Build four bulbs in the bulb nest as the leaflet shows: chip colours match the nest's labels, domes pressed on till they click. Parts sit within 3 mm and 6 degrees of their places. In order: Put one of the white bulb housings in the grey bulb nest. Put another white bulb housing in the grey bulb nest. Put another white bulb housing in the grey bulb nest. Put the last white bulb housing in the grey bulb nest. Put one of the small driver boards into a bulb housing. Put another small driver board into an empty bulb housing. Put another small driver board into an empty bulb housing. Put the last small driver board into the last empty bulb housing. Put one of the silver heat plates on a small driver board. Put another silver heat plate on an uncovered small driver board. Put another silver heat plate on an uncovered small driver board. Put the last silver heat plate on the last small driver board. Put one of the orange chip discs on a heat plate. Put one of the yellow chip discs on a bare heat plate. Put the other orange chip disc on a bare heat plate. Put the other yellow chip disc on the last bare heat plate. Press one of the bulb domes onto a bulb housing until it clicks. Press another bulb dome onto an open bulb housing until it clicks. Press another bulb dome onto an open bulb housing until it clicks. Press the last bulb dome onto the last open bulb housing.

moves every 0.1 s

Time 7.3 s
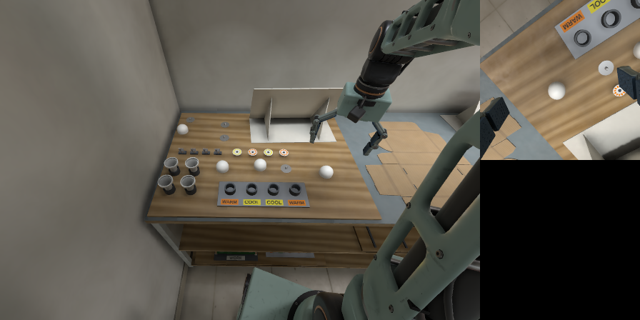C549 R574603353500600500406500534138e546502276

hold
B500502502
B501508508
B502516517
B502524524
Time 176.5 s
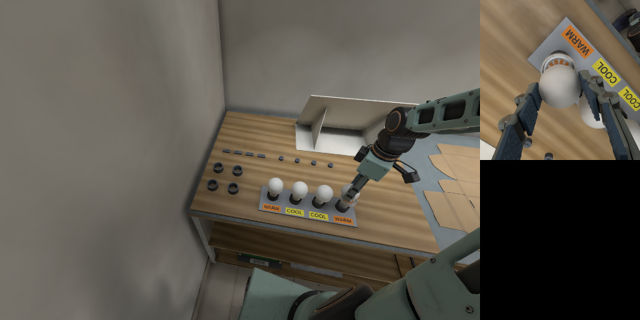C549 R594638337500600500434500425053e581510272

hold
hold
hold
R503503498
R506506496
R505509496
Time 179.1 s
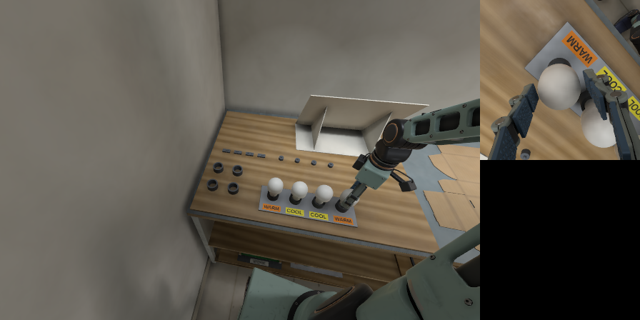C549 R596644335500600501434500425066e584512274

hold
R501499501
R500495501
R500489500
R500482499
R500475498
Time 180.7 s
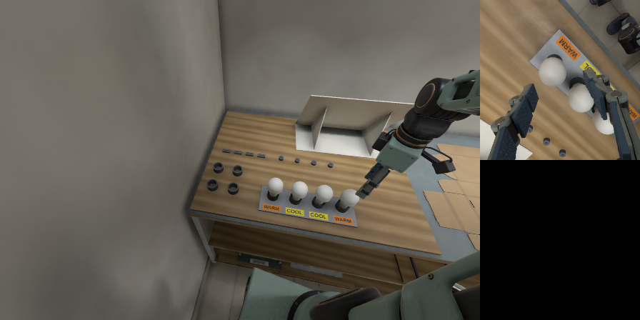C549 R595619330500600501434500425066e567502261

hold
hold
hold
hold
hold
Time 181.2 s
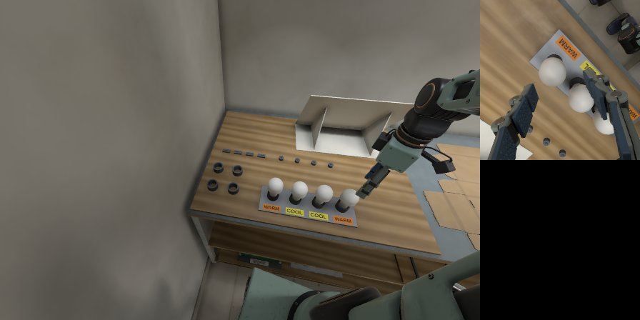C549 R595619330500600501434500425066e567502261

done
